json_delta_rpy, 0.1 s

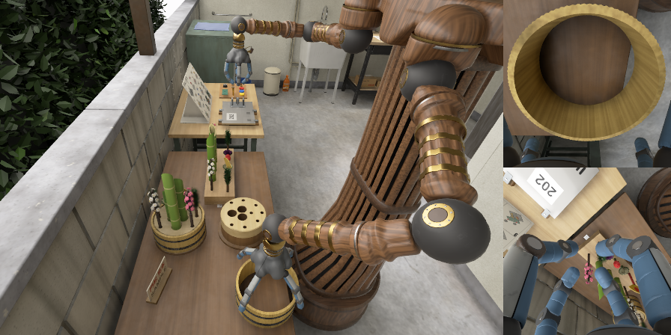R 535 -599 436, 0 0 -100, 0 100 0, 41, tips 0 -30 179, 30 0 179, 0 30 179, -30 0 179. L 485 412 109, 0 0 -100, -73 -69 0, 195, tips 0 131 164, 132 0 165, 0 -133 164, -132 0 165. Base. Camera 633 910 1004, -11 -78 -62, -99 10 5

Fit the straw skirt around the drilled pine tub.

{"left": {"position": {"x": 0.1, "y": 0.1, "z": -8.0}, "index": {"index_x": -1.4, "index_y": 0.0, "index_z": 0.6}, "middle": {"middle_x": 0.0, "middle_y": 1.2, "middle_z": -0.5}, "ring": {"ring_x": 1.4, "ring_y": 0.0, "ring_z": 0.7}}}
